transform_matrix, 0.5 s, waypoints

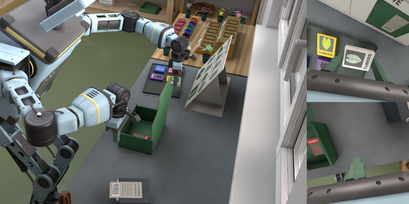R 483 -216 131, 1 0 -100, -2 -100 0, 0. L 586 418 74, 0 0 -100, 20 -98 0, 73. Base. Camera 862 -1343 1108, -18 81 -55, 96 26 8
right matrix: 1.000 -0.018 0.005 0.483 -0.018 -1.000 -0.002 -0.216 0.005 0.002 -1.000 0.131; gripper: 0.000
left matrix: 0.980 0.197 0.003 0.586 0.197 -0.980 0.004 0.418 0.004 -0.003 -1.000 0.074; gripper: 0.073
base: 0.000 0.000 0.000

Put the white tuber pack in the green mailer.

right matrix: 1.000 -0.018 0.006 0.483 -0.018 -1.000 -0.002 -0.216 0.006 0.002 -1.000 0.132
left matrix: 0.997 0.082 -0.001 0.557 0.082 -0.997 0.003 0.348 -0.001 -0.004 -1.000 0.139; gripper: 0.071
